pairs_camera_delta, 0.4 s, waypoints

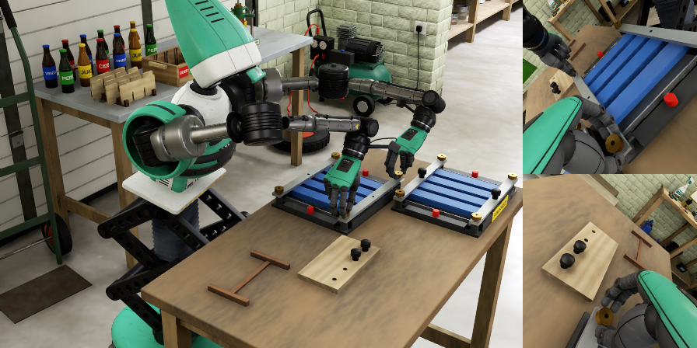R 217 93 1745, 2 90 44, -59 36 -72, 25, tips 16 28 124, 25 68 125, 6 68 124, -10 42 56, -22 41 51. L 397 -6 1940, 0 90 44, 79 -27 55, 26, tips 16 -26 124, 24 -67 125, 6 -67 125, -10 -43 55, -22 -41 51. Base. Camera 940, 0 -89 -45

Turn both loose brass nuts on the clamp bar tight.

R: position x=+0 y=+1 z=-2 rotation rx=+0.4 ry=-12.8 rz=-5.5 grip=+4 thumb thumb_x=-1 thumb_y=-3 thumb_z=+1 index index_x=-1 index_y=+1 index_z=+1 middle middle_x=+0 middle_y=+1 middle_z=+1 ring ring_x=+0 ring_y=-2 ring_z=+6 little little_x=+0 little_y=-2 little_z=+5 | L: position x=+0 y=+0 z=+0 rotation rx=+0.7 ry=-12.6 rz=-6.4 grip=+3 thumb thumb_x=+0 thumb_y=+0 thumb_z=+0 index index_x=+0 index_y=-2 index_z=+0 middle middle_x=+0 middle_y=-1 middle_z=+0 ring ring_x=+0 ring_y=+2 ring_z=+7 little little_x=+0 little_y=+2 little_z=+5 | base forward=+0 left=+0 turn_left=+0.0
